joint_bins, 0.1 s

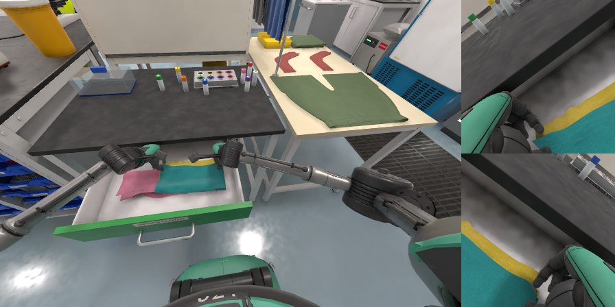R joints 54 31 -72 103 18 -71 71, 513 -21 732, 1 8 -100, 100 5 2, 10, tips 15 30 124, 15 64 125, 6 45 72, -10 41 64, -21 40 56. L joints 35 51 -46 107 30 -56 47, 532 199 735, 3 -9 -100, -100 6 -3, 10, tips 15 -30 124, 17 -65 126, 6 -45 72, -10 -40 62, -21 -40 57. Torso joints 208. Base. Head -8 42. Camera 154 -11 1249, 61 -10 -78, -14 -99 2

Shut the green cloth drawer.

128 128 128 128 125 129 129 36 128 128 128 128 128 128 128 128 128 128 128 128 128 128 128 127 128 128 129 126 130 130 37 129 127 128 128 128 128 128 127 127 128 128 128 128 128 128 128 128 128 128 128 128
